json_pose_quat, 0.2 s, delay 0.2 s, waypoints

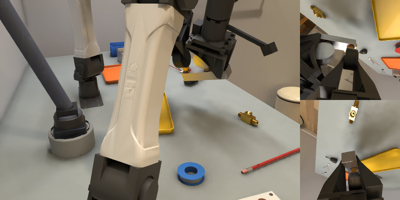R 388 21 128, 4 39 -92, -73 -62 -30, 32. L 307 97 156, 62 25 -75, -57 79 -21, 27. Camera 39 -570 351, 23 88 -41, 96 -27 -4
{"right": {"position": [0.388, 0.021, 0.128], "rotation": [0.193, -0.898, 0.391, 0.060], "gripper": 0.032}, "left": {"position": [0.307, 0.097, 0.156], "rotation": [0.356, -0.322, 0.877, 0.011], "gripper": 0.027}}

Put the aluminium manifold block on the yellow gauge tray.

{"right": {"rotation": [0.193, -0.897, 0.393, 0.063], "gripper": 0.022}, "left": {"rotation": [0.357, -0.306, 0.882, 0.011], "gripper": 0.017}}
